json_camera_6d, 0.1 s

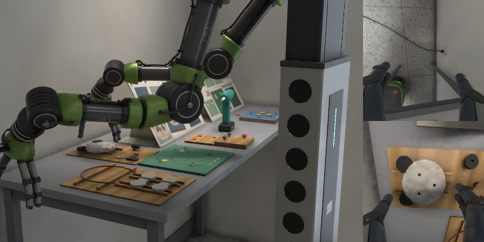R -290 51 1706, 1 97 23, 95 6 -29, 124, tips 0 -71 145, 12 70 147, -12 70 147. L -405 170 1170, -16 97 19, -81 -24 53, 126, tips 0 75 145, 12 -74 147, -12 -74 147. Base. Camera 495, 0 -97 -23
{"right": {"position": [-0.290, 0.051, 1.706], "rotation": [0.297, -0.223, 0.928, 0.955, 0.063, -0.291], "gripper": 0.124, "thumb": [0.000, -0.071, 0.145], "index": [0.012, 0.070, 0.147], "middle": [-0.012, 0.070, 0.147]}, "left": {"position": [-0.405, 0.170, 1.170], "rotation": [-0.556, 0.068, -0.829, -0.815, -0.242, 0.527], "gripper": 0.126, "thumb": [0.000, 0.075, 0.145], "index": [0.012, -0.074, 0.147], "middle": [-0.012, -0.074, 0.147]}, "base": [0.000, 0.000, 0.000]}

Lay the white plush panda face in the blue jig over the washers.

{"right": {"position": [-0.290, 0.057, 1.708], "rotation": [0.297, -0.224, 0.928, 0.955, 0.063, -0.291], "gripper": 0.124, "thumb": [0.000, -0.071, 0.145], "index": [0.012, 0.069, 0.147], "middle": [-0.012, 0.069, 0.147]}, "left": {"position": [-0.404, 0.170, 1.170], "rotation": [-0.555, 0.067, -0.829, -0.815, -0.243, 0.526], "gripper": 0.126, "thumb": [0.000, 0.075, 0.145], "index": [0.012, -0.074, 0.147], "middle": [-0.012, -0.074, 0.147]}, "base": [0.000, 0.000, 0.000]}
